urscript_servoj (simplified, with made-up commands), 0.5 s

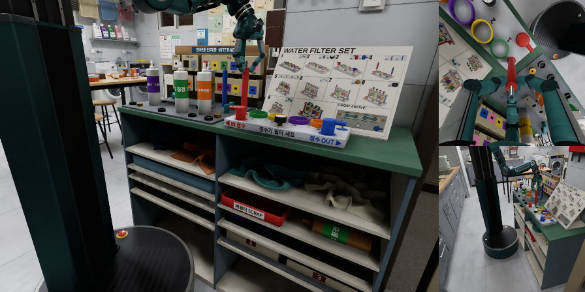R joints -44 13 94 -32 -83 -128, 416 241 948, -1 0 -100, -98 21 1, 18, tips 0 -18 151, 15 9 150, -14 8 151. Torso joints 824. Base. Camera 384 -621 983, -6 94 -35, 100 7 2
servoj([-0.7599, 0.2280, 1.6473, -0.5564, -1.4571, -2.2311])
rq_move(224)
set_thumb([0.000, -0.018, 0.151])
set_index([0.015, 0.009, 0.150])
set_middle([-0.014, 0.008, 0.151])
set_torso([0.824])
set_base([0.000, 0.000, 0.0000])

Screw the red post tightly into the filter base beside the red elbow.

servoj([-0.7154, 0.1734, 1.7196, -0.3849, -1.2984, -2.5566])
rq_move(254)
set_thumb([0.000, 0.002, 0.140])
set_index([-0.009, -0.005, 0.134])
set_middle([0.012, -0.007, 0.133])
set_base([0.000, 0.000, 0.0001])
